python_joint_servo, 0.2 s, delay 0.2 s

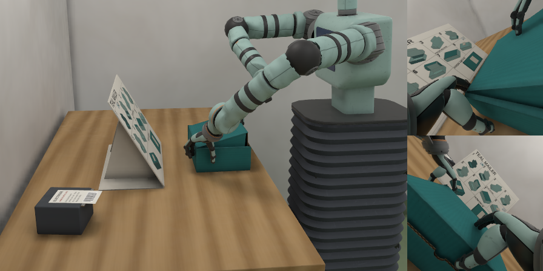R joints 95 22 -104 111 66 -101 157, 426 29 108, 18 0 -98, 98 0 18, 73, tips 13 -2 105, 17 83 105, 3 85 105. L joints 81 57 -111 83 -20 13 122, 539 190 52, -9 -26 -96, -79 61 -9, 65, tips 13 0 104, 18 -78 105, 3 -78 105. Torso joints 284. Base. Camera 707 1694 600, -11 -95 -30, -99 11 0
right.servo_j([1.655, 0.378, -1.821, 1.944, 1.157, -1.768, 2.734])
right.gripper.move(0.073)
right.move_thumb(0.013, -0.002, 0.105)
right.move_index(0.017, 0.083, 0.105)
right.move_middle(0.003, 0.085, 0.105)
left.servo_j([1.416, 1.002, -1.930, 1.451, -0.357, 0.234, 2.128])
left.gripper.move(0.065)
left.move_thumb(0.013, 0.000, 0.104)
left.move_index(0.018, -0.078, 0.105)
left.move_middle(0.003, -0.078, 0.105)
torso.move(0.284)
base.move(0.000, 0.000, 0.000)

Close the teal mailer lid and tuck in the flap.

right.servo_j([1.640, 0.419, -1.757, 1.864, 1.305, -1.540, 2.467])
right.gripper.move(0.056)
right.move_thumb(0.013, 0.008, 0.105)
right.move_index(0.017, 0.076, 0.106)
right.move_middle(0.003, 0.078, 0.106)
left.servo_j([1.414, 1.002, -1.929, 1.451, -0.357, 0.233, 2.128])
base.move(0.000, 0.000, 0.001)
